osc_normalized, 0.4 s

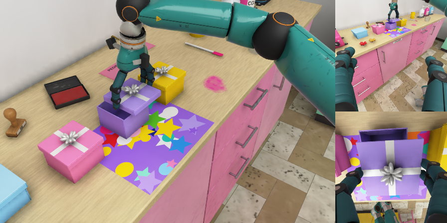R 474 -662 113, 8 -7 -99, -71 -71 -1, 102, tips 0 -60 146, 12 59 148, -12 59 147. L 428 102 223, 9 -96 -27, -99 -7 -7, 126, tips 0 75 145, 12 -74 147, -12 -74 147. Camera 482 -20 584, -12 -75 -65, -99 16 0

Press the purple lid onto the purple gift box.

[0.018, -0.003, -0.003, 0.000, 0.001, 0.006, -0.38, 0.000, 0.000, 0.000, 0.000, 0.000, 0.000, 0.000, 0.000, 0.000, 0.000, 0.000, 0.000, 0.000, 0.000, 0.000, -1.00, 0.000, 0.000, 0.000, 0.000, 0.000, 0.000, 0.000, 0.000, 0.000]
